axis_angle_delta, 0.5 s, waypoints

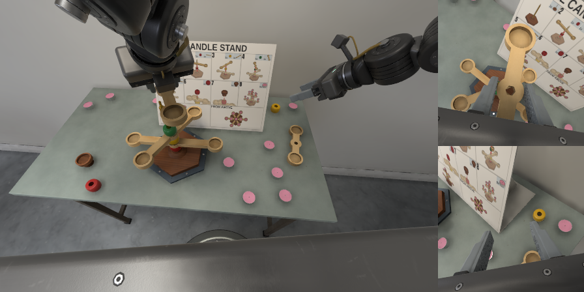R 545 -285 926, 48 47 -74, 70 -72 0, 58. L 458 98 1035, 55 19 -82, 32 -95 0, 40. Base. Head -4 55. Camera 121 -5 1269, 57 -3 -82, -6 -100 0

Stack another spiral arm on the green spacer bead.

right position: 7.5 -2.2 -9.4; rotation: 0.16 -0.24 -0.96 6.2
left position: 0.5 -4.7 -1.6; rotation: -0.01 0.02 1.00 3.1; gripper: 0.1
base: 0.0 0.0 0.0
head: 0.2 -0.1
